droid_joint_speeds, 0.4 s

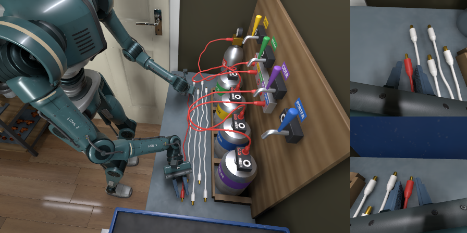R joints 24 14 -51 55 -26 -86 -62, 470 -320 20, 29 -79 -53, -94 -35 0, 28. L joints 17 13 -35 67 -21 -84 -75, 463 298 21, 23 63 -74, 94 -34 0, 28. Torso joints 479. Base. Camera 454 -582 839, -5 63 -78, 99 10 2

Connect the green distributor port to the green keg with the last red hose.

[0.02, -0.04, -0.01, -0.13, -0.01, 0.07, 0.04, 0.74, 0.02, -0.02, -0.01, -0.08, -0.01, 0.05, 0.03, 0.74, -0.001, 0.000, 0.000, 0.000]
